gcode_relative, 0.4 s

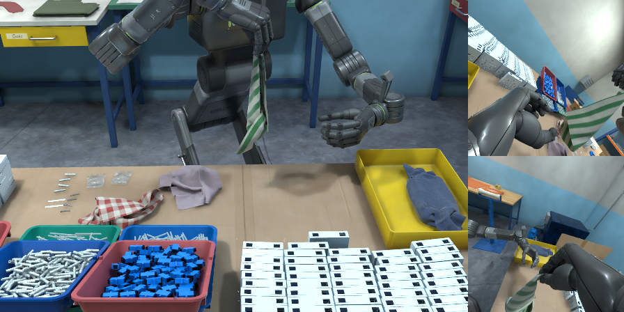R 462 -178 415, -14 31 -94, 66 74 14, 0, tips 13 43 125, 20 53 126, 4 50 127, -13 47 122, -28 49 109. L 522 -14 199, -47 -88 -3, -88 47 0, 32, tips 15 -23 125, 21 -70 126, 4 -70 125, -12 -71 122, -27 -73 109. Base. Camera 1424 -715 808, -76 37 -53, 44 90 -1

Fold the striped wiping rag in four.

T1 G91 G1 X-10.6 Y8.4 Z-7.5 A-0.3 B0.3 C12.4 S0.0
T2 G91 G1 X-7.0 Y-2.4 Z-4.7 A-0.3 B0.2 C-4.6 S31.5
